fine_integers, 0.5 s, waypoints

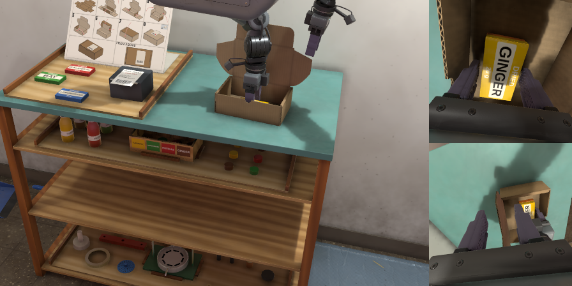R 505 -128 225, -1 14 -99, -100 -5 0, 44. L 413 28 33, 0 0 -100, 100 5 0, 65. Base. Camera -1023 -435 860, 77 32 -55, 40 -92 2
50458,-12763,22481,-22012,21008,1554,4433,41300,2830,3318,-21607,-22803,93,6487,0,0,0

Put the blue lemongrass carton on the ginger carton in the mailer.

50394,-12815,22408,-22011,21010,1559,4433,41300,2830,6818,-21592,-22790,-11,6800,-10,-1,-1
